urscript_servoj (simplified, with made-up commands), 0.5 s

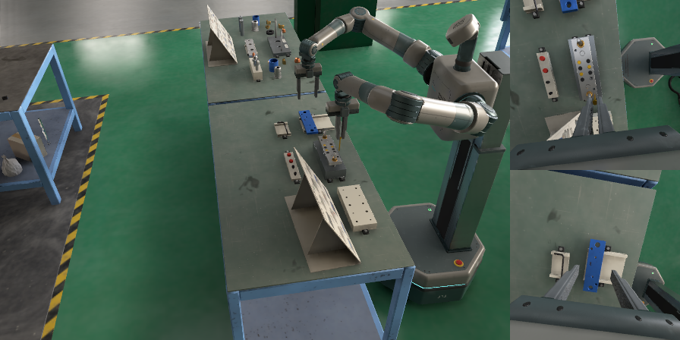R joints 117 49 -119 93 -73 81 -55, 635 -362 163, 0 0 -100, -100 -6 0, 76. L joints 117 23 -109 103 -67 79 -15, 567 72 206, 0 1 -100, -100 -4 0, 11. Torso joints 681. Base. Camera 1010 1671 1360, -3 -78 -63, -100 8 -5
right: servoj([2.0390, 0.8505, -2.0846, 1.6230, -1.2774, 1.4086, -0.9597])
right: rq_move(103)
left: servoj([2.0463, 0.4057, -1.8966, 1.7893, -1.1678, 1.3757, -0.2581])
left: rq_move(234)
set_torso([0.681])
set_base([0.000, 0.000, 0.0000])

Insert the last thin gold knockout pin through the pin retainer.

right: servoj([2.0389, 0.8506, -2.0846, 1.6244, -1.2774, 1.4080, -0.9584])
left: servoj([1.9848, 0.3042, -1.8979, 1.7312, -1.2082, 1.3279, -0.2107])
left: rq_move(255)
set_base([0.000, 0.000, -0.0001])
